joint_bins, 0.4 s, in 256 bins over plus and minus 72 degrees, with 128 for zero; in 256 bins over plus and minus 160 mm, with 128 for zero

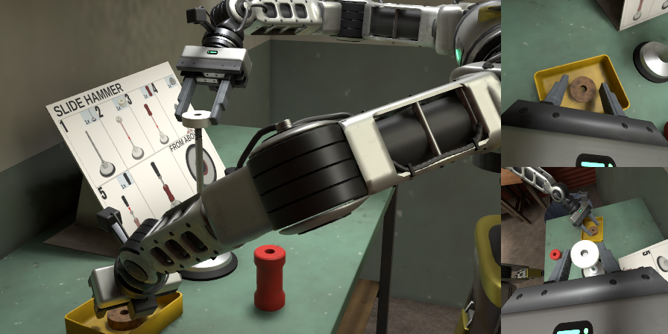R joints 89 37 -84 92 -63 53 -38, 499 -6 267, 8 76 -64, 100 -10 0, 48. L joints 83 49 -118 85 -63 15 -36, 555 196 35, 46 -52 -72, -75 -66 0, 58. Torso joints 474. Base. Camera 176 963 546, 22 -91 -34, -97 -24 -1

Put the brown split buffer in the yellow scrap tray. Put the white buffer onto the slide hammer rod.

128 128 128 128 128 128 128 86 149 140 121 146 121 138 139 135 128 128 128 128
